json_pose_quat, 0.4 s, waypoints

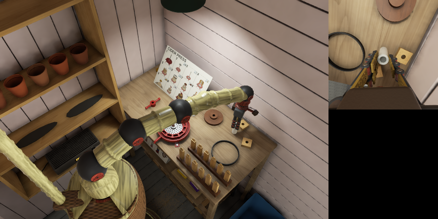R 373 -762 102, 0 0 -100, 81 -59 0, 28. Base. Camera -498 -314 1442, 61 -2 -79, -9 -99 -5
{"arm": {"position": [0.373, -0.762, 0.102], "rotation": [0.001, -0.890, -0.455, 0.001], "gripper": 0.028}, "base": [0.000, 0.000, 0.000]}

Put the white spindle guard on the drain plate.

{"arm": {"position": [0.391, -0.656, 0.202], "rotation": [0.002, -0.889, -0.459, 0.001], "gripper": 0.000}}
